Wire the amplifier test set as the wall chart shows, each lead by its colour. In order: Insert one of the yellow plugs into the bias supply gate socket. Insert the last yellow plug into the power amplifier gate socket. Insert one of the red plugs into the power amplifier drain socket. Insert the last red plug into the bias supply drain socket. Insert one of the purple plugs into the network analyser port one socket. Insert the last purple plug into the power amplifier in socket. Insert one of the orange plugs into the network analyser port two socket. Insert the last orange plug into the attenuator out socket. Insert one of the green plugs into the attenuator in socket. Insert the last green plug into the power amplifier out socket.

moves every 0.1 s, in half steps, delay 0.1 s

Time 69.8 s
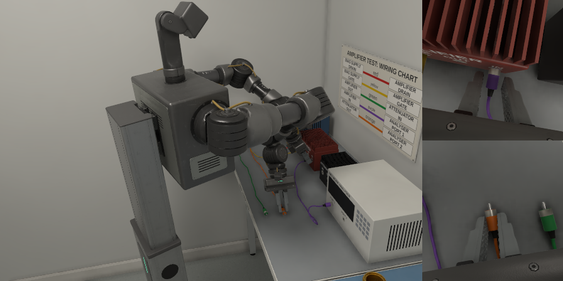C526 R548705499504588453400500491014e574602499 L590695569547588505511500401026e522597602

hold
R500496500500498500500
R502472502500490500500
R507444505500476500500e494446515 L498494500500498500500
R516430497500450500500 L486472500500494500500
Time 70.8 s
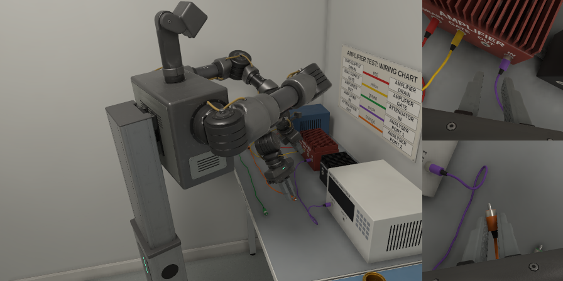C526 R556687494535588469432500427014e572584503 L579681571543588520543499410026e522588603

R556498462498412500500 L412494529500408502500e530460438
R558500460500412500500 L410498532502406500500e530446428
R561512443500420500500 L408508532502406502500e525456433
R564522424502434500500 L410518530500408502500e517476448
R563530416502462500500 L419530524500414502500e511508472
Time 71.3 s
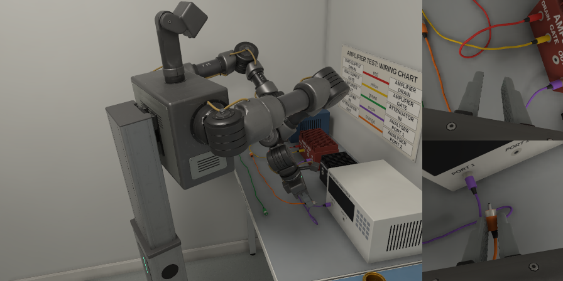C526 R571688482547589500500500400014e581585491 L556680578516588544595499468026e528578589

R557534419500484498500 L430540518500422502500e505534495
R547528445500496498500e543534328 L446546515500440502500
R536518474e522530358 L464542512500460502500
R521508492 L481526507
L492508501500494500500
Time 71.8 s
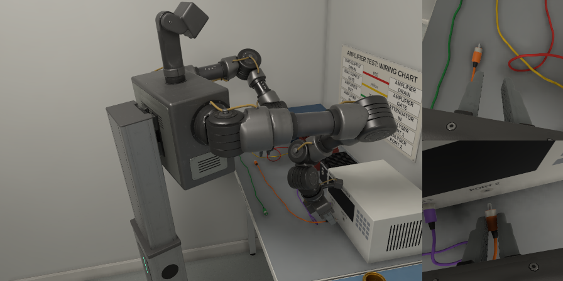C526 R583695468547588506512500401014e596594448 L542690582491588546598500520026e530585587

hold
hold
hold
hold
hold
R504498499e502502486 L500500500
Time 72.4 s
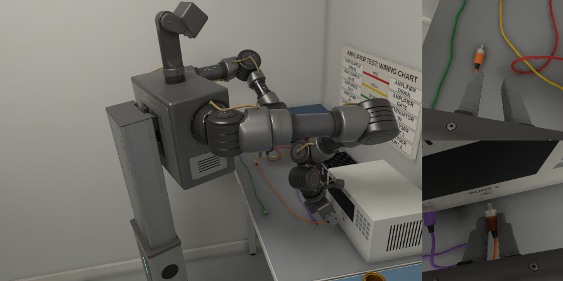C526 R584695468547588506512500401014e596594444 L542690582490588546598500521026e529586587

R510498500e501506469
R512500500e500510464
R512500500e500510465
R512500500
R511498502
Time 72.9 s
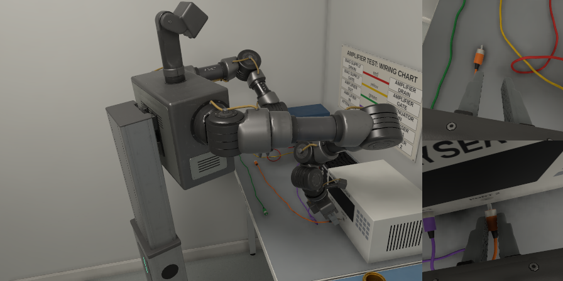C526 R586695468547588506512500401014e596596438 L542690582490588546598500521026e530586587

R511498502
R511498502e498508474
R514500502e497514470
R516500501e498514474
R518500501e499506480
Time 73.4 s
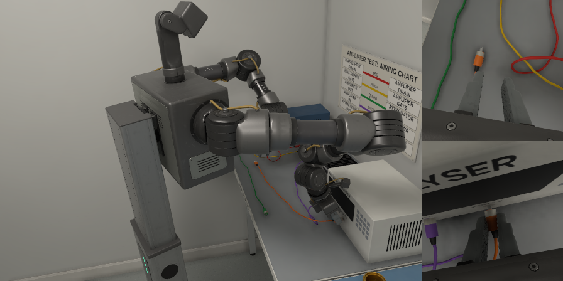C526 R588695468546589506512500401014e596597432 L542690582490588546598500521026e530586587

R522500500
R525500502
R529500501
R531500503
R531500503
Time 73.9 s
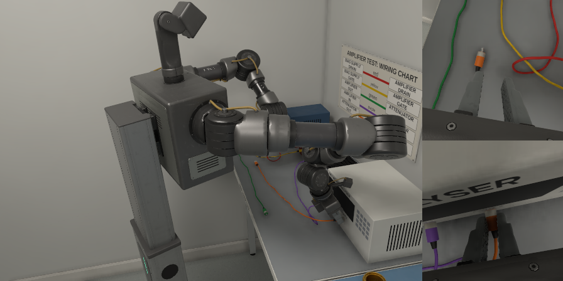C526 R589695469545589506513500401014e595598428 L541690582491588546598499521026e530586587

R504502499500500500500
R504500499501500496500
hold
R504500501500500498500
hold
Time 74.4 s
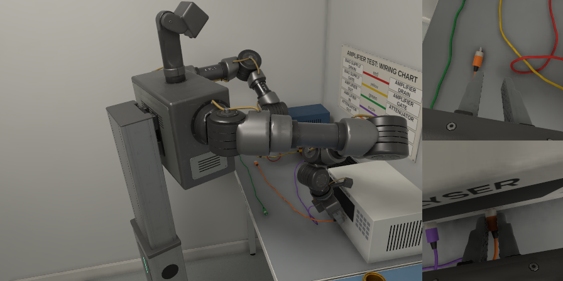C526 R589695469545589506513500401014e596598428 L542691583490588546598500521026e530586587

hold
R502498500501502496500
R498498500
R498498498500500498500
hold
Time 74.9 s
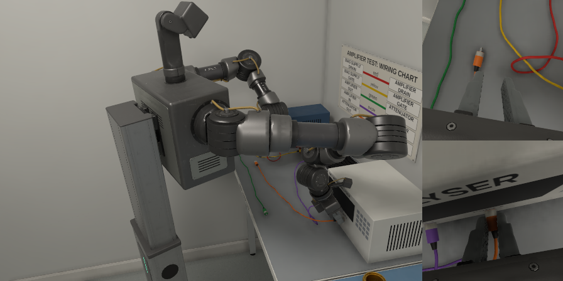C526 R589695469546589506512500401014e596598430 L542691582490588546598500521026e530586587

hold
hold
hold
L489514508
L478528516
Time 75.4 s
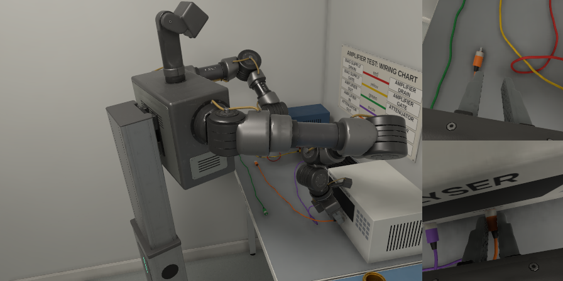C526 R589695469546589506513500401014e596598429 L542691583490588546598500521026e530586587

L469540522
L468544524
L470544524
L477542518
L487534508
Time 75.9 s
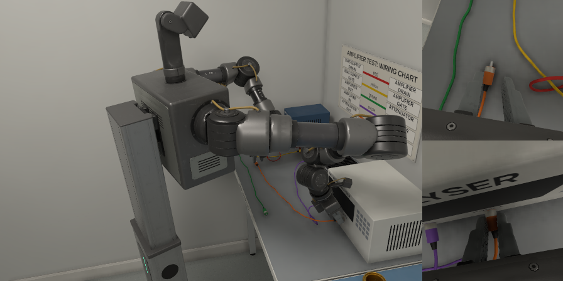C526 R589695469546589506513500401014e596598429 L535701588490588546598500521026e527593592

L494524503
L498512498
R498498498500500500512 L498504498500502500474
hold
hold
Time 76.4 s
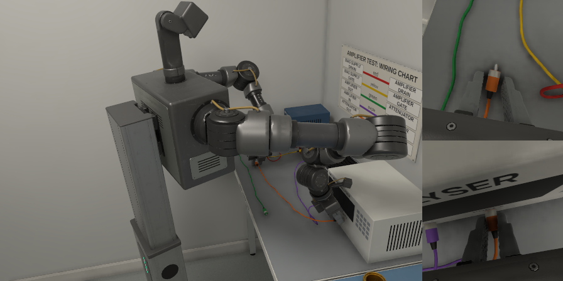C526 R589695468546589506513501401022e596598429 L534706589490588546598500520025e527598592

hold
hold
hold
hold
hold
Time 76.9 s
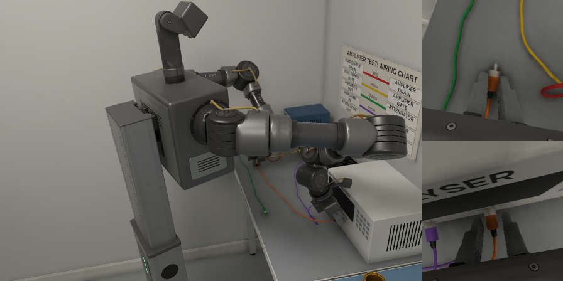C526 R589695468546589506513500401026e596598429 L534706589490588546598500520014e527598592

R498496502 L502498500
R490476502500502500500 L505476493500504500500
R482452501500508500500e508454559 L509450484500510500500
R478428502500526500500e502410619 L520430472500526500500e511434480
R482412503498546500500e488370652 L528422463500544500500
R495402505498564498500e471354637 L547434443500562500500
